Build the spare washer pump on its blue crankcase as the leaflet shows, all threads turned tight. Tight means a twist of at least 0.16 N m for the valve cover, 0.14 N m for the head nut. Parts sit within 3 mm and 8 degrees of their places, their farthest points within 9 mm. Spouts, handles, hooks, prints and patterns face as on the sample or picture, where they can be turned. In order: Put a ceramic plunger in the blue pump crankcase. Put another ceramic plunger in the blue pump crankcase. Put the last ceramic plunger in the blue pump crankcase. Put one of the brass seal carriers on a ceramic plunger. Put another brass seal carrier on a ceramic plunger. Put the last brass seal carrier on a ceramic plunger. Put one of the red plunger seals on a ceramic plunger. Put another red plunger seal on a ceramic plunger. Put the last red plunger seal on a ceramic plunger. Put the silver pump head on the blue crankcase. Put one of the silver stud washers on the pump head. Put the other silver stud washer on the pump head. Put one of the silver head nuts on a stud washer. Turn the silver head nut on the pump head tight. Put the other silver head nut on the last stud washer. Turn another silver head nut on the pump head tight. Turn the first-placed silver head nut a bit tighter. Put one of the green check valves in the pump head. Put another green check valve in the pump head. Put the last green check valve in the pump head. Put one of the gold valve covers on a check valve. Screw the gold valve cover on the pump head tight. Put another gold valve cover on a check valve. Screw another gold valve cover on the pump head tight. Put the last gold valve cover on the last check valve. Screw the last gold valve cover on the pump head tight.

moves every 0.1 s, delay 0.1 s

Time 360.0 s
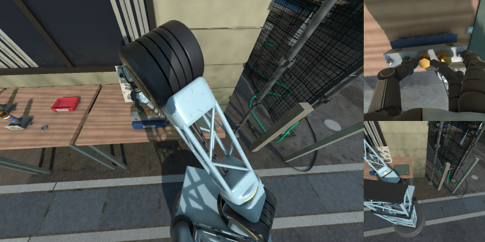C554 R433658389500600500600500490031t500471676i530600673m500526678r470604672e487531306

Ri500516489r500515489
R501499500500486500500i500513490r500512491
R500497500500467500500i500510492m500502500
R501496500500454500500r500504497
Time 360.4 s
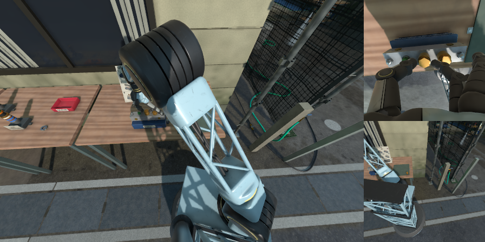C554 R433658389500600500600500503034t500470676i530620661m500527678r470622659e489530307

R501496500500451500500
R500497500500451501500i500502499
R500498500500451501500m500499500
R501499500500451501500
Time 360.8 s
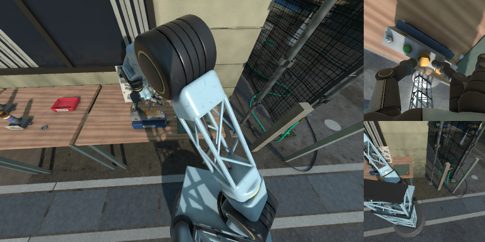C554 R433656389500600500575500566036t500470676i530625657m500529678r470624658e495529311

R500499500500451500500
R500499500499451500500
R500500500499451500500i500502498
R501500500500451501500
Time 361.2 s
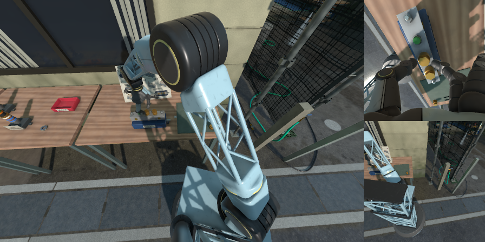C554 R433656389501600500516500599035t500470676i530623659m500528678r470624658e501529317

R500500500500451501500
R500499500500451500500
R500500500499451500500
R500500500499451500500
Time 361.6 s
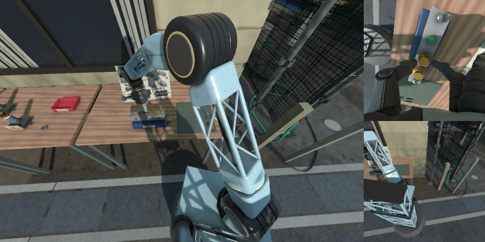C554 R432656389500600501449500586035t500470676i530623659m500528678r470624658e506530322

R501500500500451501500
R500500499500451501500
R500500499500451500500
R500501500500451500500
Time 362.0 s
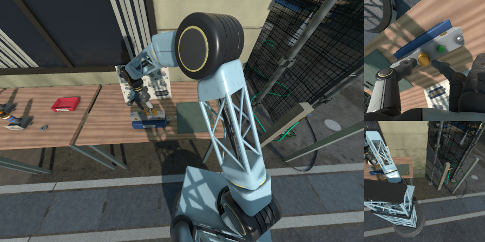C554 R432656389500600501403500525035t500470676i530623659m500528678r470624658e512531327

R500503500499451500500
R501503499499452500500
R501504500500452500500t500501500i500502498
R500503500500451501500t500504500m500496500
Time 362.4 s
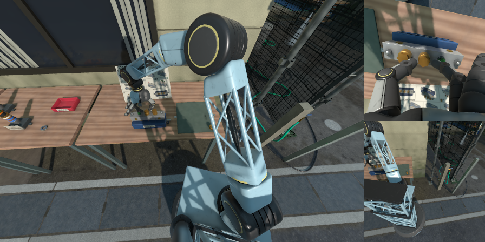C554 R433658389501600500409501458034t500470676i530623659m500528678r470624658e517534333

R500501499500451501500t500505500
R500500500500460500500m500496500
R500500499500475500500t500505500m500496500
R500499500500489500500t500499500m500496500
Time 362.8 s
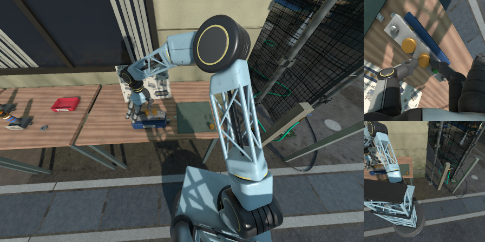C554 R432658389500600501445501417026t500474676i530622659m500523678r470624658e522537337

Rt500499500m500495500
R500500500500511500500t500508498i500502498m500490497
R500501500500530500500t500525490i500499501m500465483r500498502
R500500500500545500500t500539480i500496503m500447465r500494505
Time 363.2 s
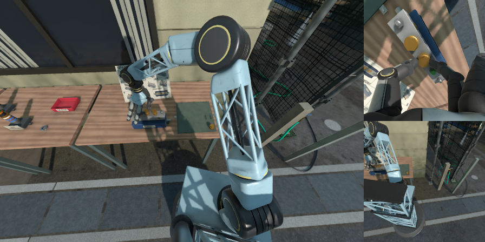C554 R432658389500600500439501421022t500475676i530621660m500521678r470624658e521536336

R500500500500551500500t500542476i500493506m500442457r500491508
R500500500500552500500t500542476i500492506m500442457r500491507
R500499500500551500500i500492506r500492506
R500499500500551500500i500492505r500494504
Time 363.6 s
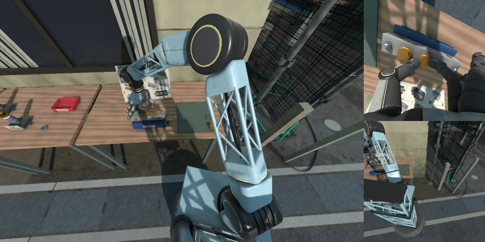C554 R432658389500600500401500488019t500477675i530613667m500520677r470611668e515533330

R500500500500551499500i500493505
R500500500500551499500i500494504r500500499
R500500500500551500500
R500500500501551500500i500499500r500503498
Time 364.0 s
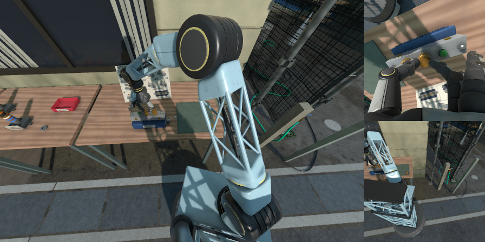C554 R433658389500600500417500556019t500477675i530605672m500520677r470603673e509531325

R500500500501551499500i500499500
R500500500500551499500i500499501
R500500500500551500500i500496502
R500500500500547500500i500497501
